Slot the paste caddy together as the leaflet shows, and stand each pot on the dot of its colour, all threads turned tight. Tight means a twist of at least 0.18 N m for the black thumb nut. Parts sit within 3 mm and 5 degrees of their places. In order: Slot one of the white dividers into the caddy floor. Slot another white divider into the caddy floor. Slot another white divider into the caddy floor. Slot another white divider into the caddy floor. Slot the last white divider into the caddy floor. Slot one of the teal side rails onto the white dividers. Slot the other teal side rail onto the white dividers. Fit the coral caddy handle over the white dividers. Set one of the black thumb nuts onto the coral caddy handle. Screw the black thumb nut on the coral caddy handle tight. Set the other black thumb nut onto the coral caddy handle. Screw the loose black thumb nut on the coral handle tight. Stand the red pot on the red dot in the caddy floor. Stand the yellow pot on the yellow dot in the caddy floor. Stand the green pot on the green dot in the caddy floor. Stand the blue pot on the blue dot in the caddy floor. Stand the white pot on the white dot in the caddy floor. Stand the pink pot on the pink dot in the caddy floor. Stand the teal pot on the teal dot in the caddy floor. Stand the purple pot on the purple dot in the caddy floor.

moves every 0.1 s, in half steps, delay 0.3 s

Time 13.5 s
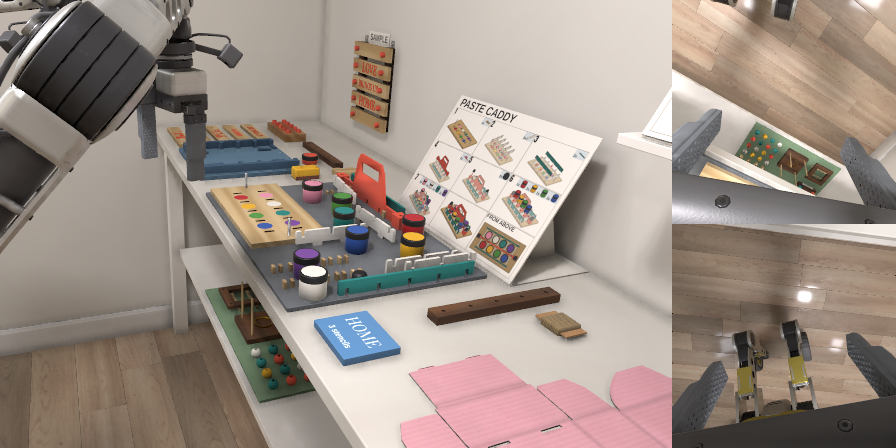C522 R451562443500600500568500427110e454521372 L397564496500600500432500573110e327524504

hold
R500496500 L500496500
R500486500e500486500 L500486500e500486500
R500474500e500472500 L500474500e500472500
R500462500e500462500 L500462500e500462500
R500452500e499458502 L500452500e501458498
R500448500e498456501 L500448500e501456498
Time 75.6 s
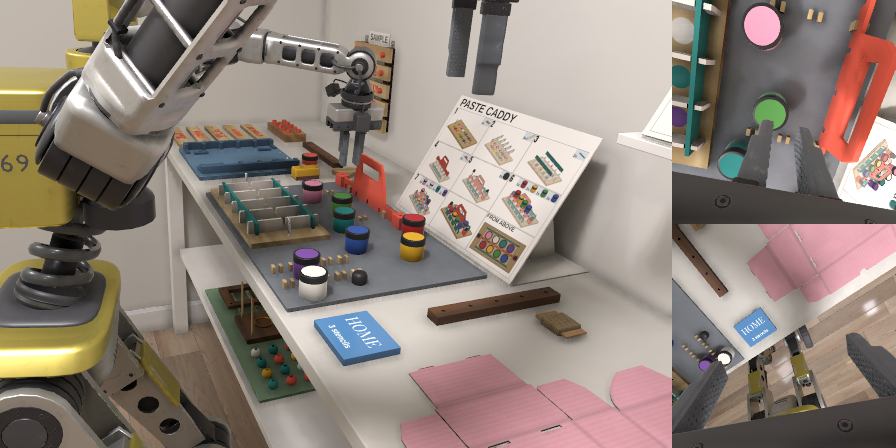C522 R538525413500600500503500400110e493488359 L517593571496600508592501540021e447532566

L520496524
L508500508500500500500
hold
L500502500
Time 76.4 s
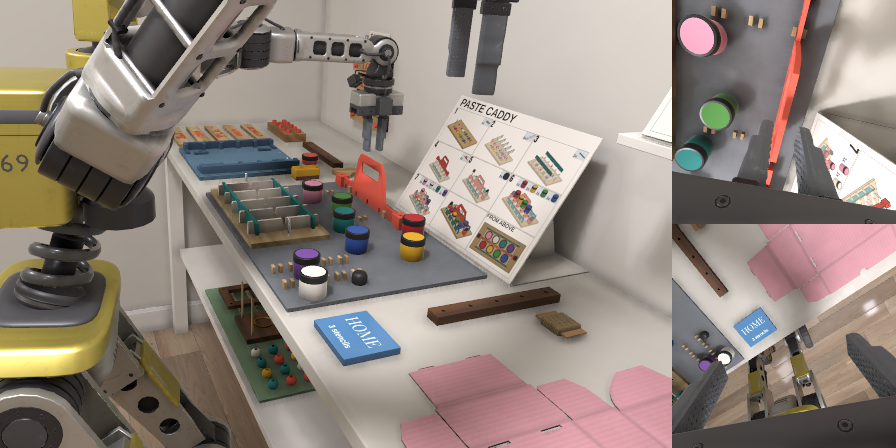C522 R538525413500600500503500400110e493488359 L529589584500600500592500540021e461533560

L498518499
L498536501
L499544502
L500540500
L500524500
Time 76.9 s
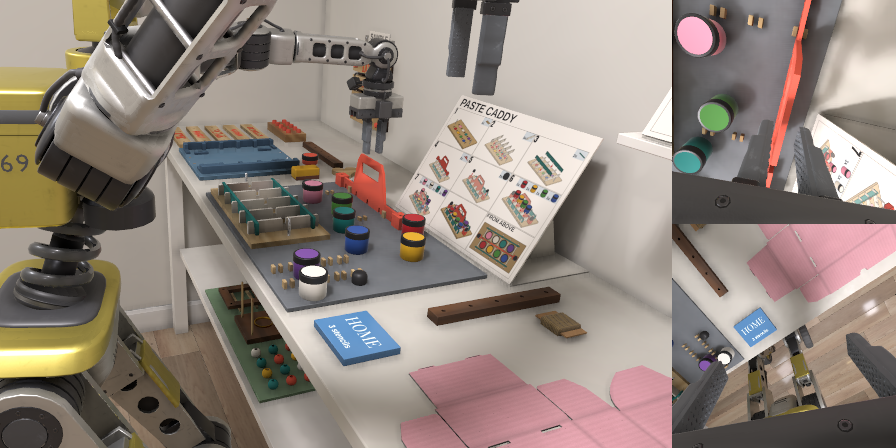C522 R538525413500600500503500400110e493488359 L529592584499600500592500540021e461533560

hold
hold
L500498500501500498479
hold
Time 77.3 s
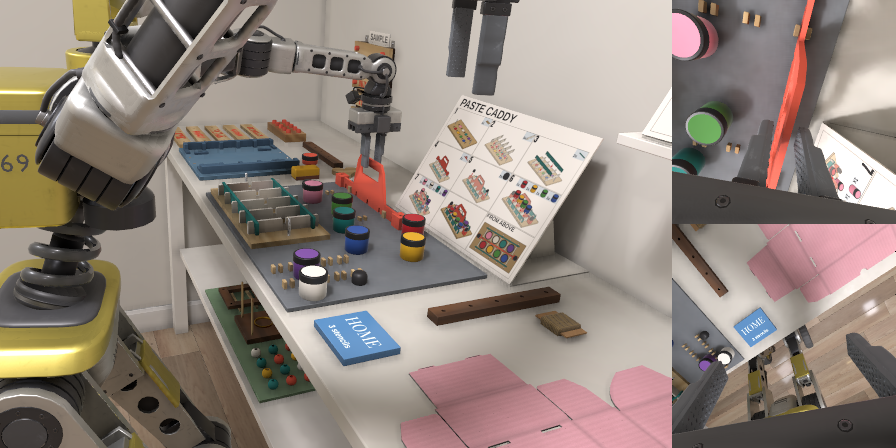C522 R538525413500600500503500400110e493488359 L529599585499600500592500540021e461536560

hold
hold
hold
hold
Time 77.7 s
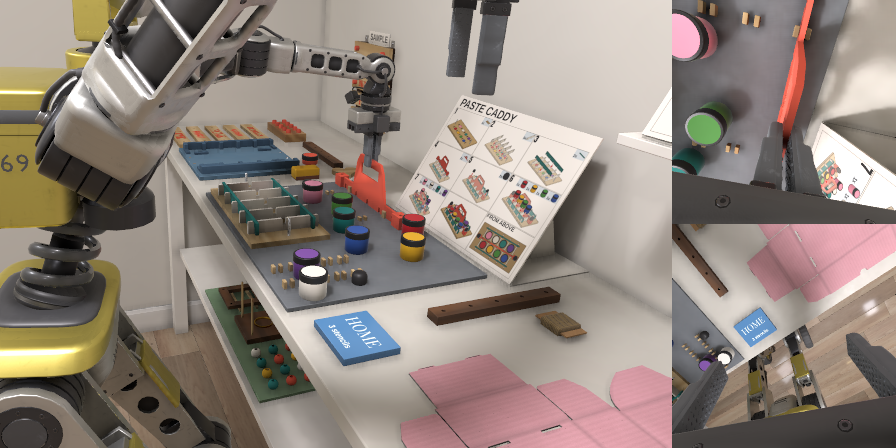C522 R538525413500600500503500400110e493488359 L529599585500600500592500540005e461536561

L501472498
L495444496
L464438486e457464519
L431448473e418470534
L409462463
L401472459
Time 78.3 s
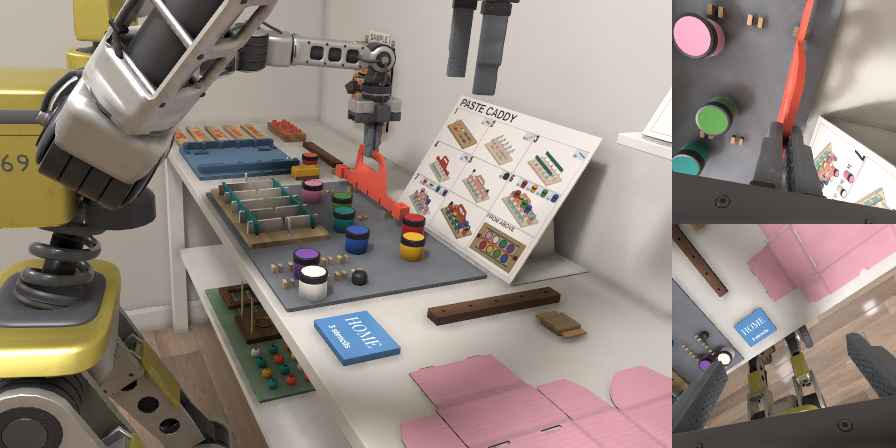C522 R538525413500600500503500400110e493488359 L528591584501600501592499540005e460534561

L400482458
L398488457
L396494457
L396500457
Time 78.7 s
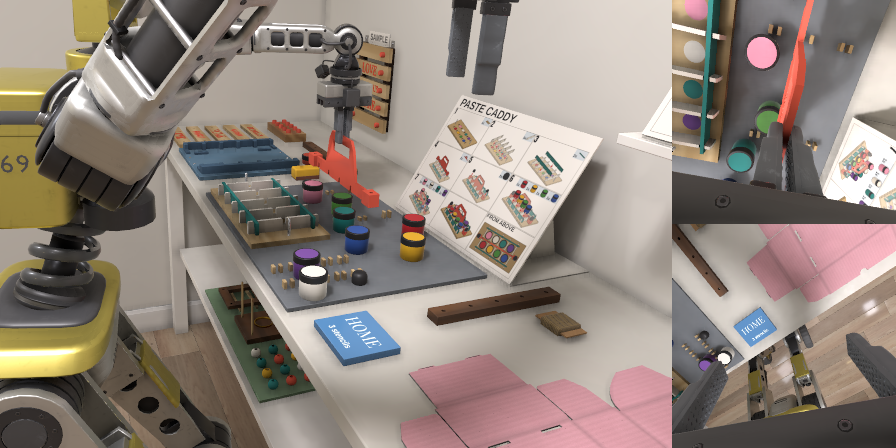C522 R538525413500600500503500400110e493488359 L508583576501600501592499540005e439531568

L400506458
L403508459499498502500
L420508466
L438508475
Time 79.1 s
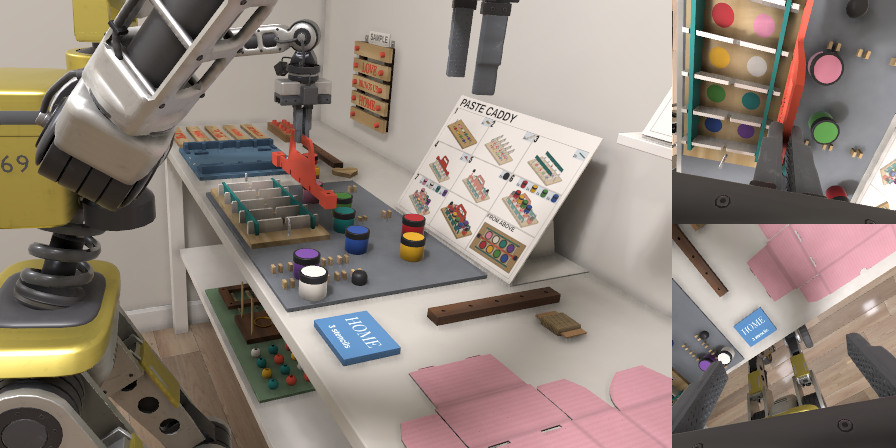C522 R538525413500600500503500400110e493488359 L486582567501600501592499540005e417538570

L466506487
L489504495
hold
L500502500
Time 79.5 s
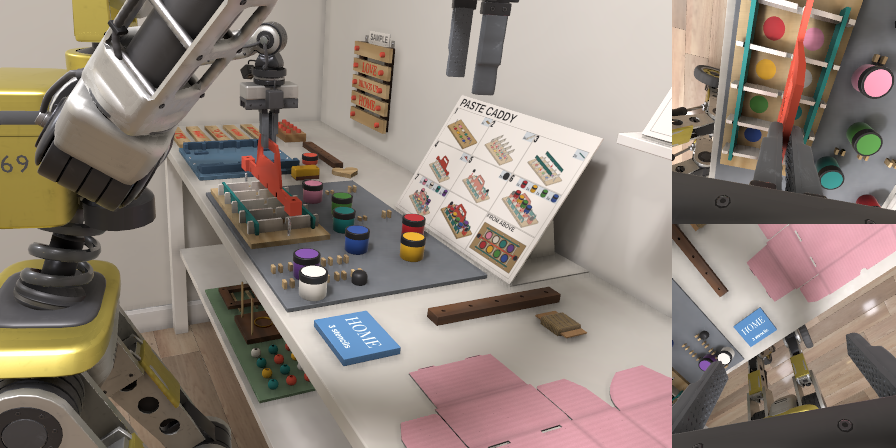C522 R538525413500600500503500400110e493488359 L471584560500600501591499541005e402546566

hold
hold
L502506501
L501512502498502501500e500506500
L501516502e500508500
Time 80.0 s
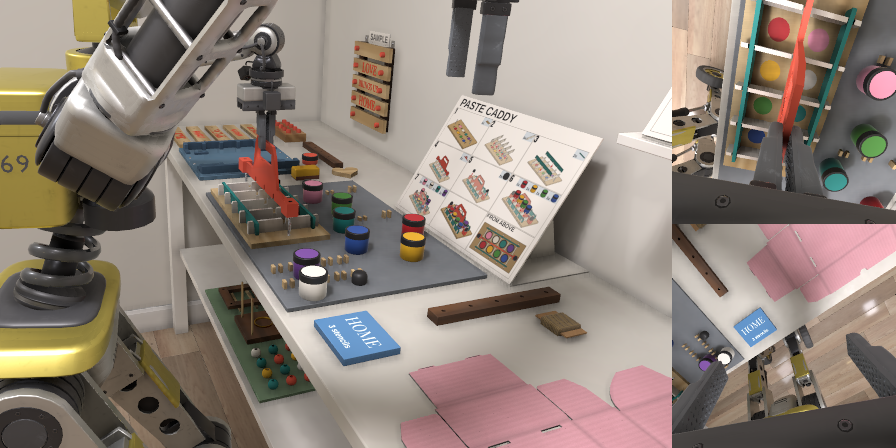C522 R538525413500600500503500400110e493488359 L470585560500600501591500541005e400546566

L500514500
L500514500
L500516500
L500520500
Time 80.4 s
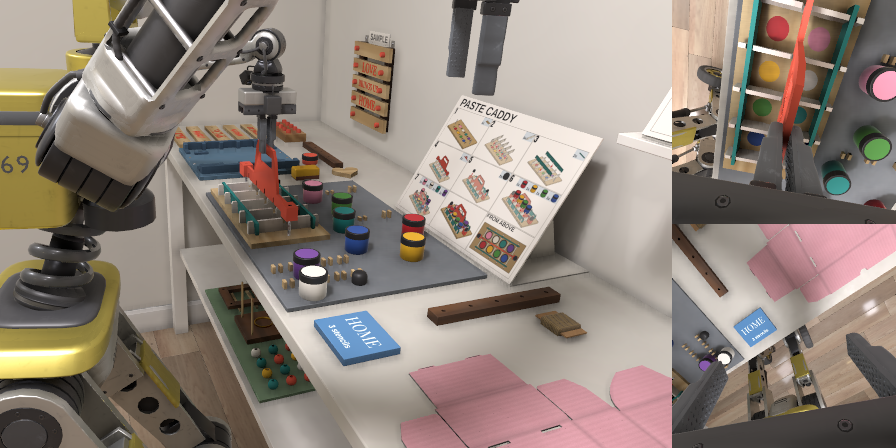C522 R538525413500600500503500400110e493488359 L471587560499600499592501540005e401547566

L498522499
L500520500
L500520500
L500518500
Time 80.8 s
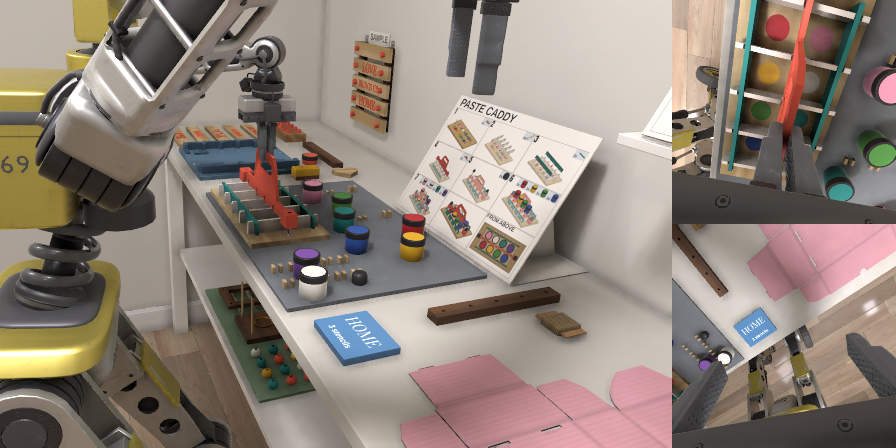C522 R538525413500600500503500400110e493488359 L471591560499600500592501540005e400547565

L500516500
L500510500
hold
hold
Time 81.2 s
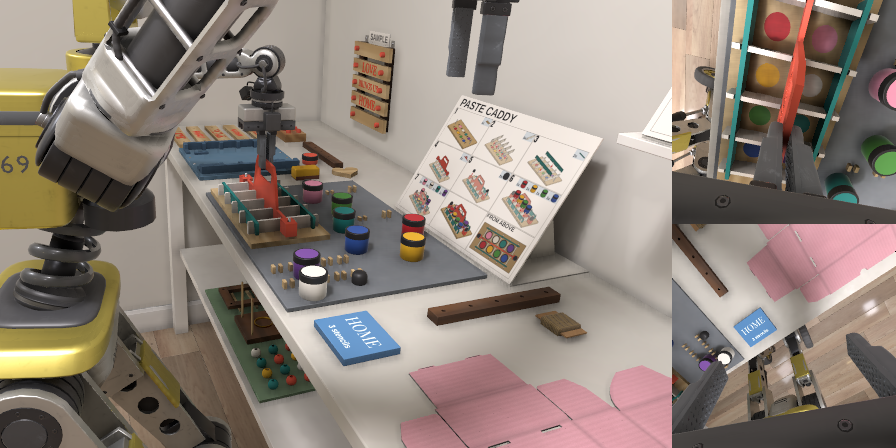C522 R538525413500600500503500400110e493488359 L470596560499600500592501540005e399547565

L500506500500500500510
hold
hold
hold
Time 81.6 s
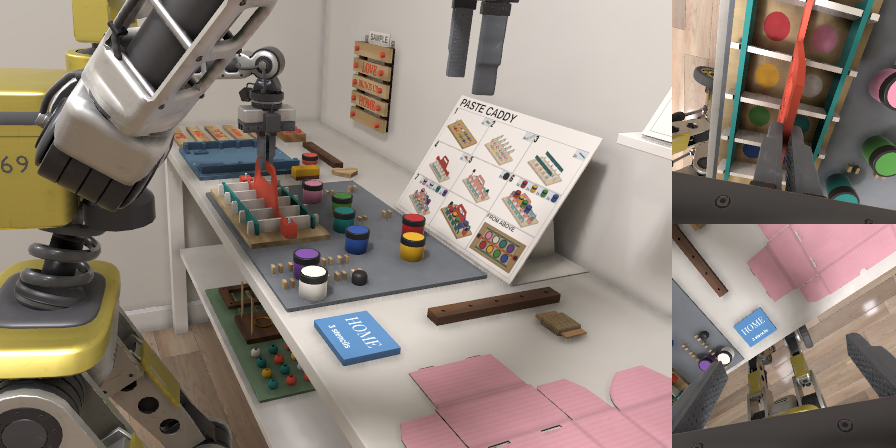C522 R538525413500600500503500400110e493488359 L470596560500600500592500540006e399547565

L500494500
L500472500
L503450505500500500507
L512450524500504500500
L522466549500510500512
